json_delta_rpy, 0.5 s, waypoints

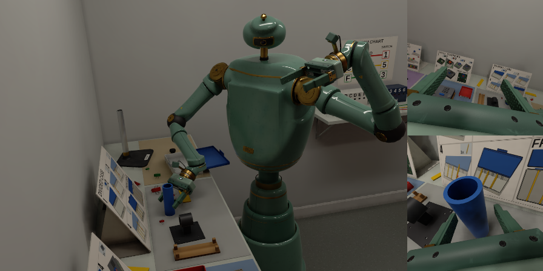R 515 -115 859, 86 8 -50, 9 -100 0, 75. L 394 388 1403, 88 -37 -29, -41 -91 -5, 110. Base. Camera 1278 972 1658, -62 -69 -36, -73 68 -5

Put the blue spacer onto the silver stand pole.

{"right": {"position": {"x": -0.1, "y": -0.3, "z": 0.3}, "rotation": {"roll": 0.7, "pitch": 0.1, "yaw": 0.1}, "grip": 0.28}, "left": {"position": {"x": -0.4, "y": -0.5, "z": 0.2}, "rotation": {"roll": 0.2, "pitch": -0.1, "yaw": 0.1}}, "base": {"forward": -0.2, "left": -0.2, "turn_left": 0.0}}
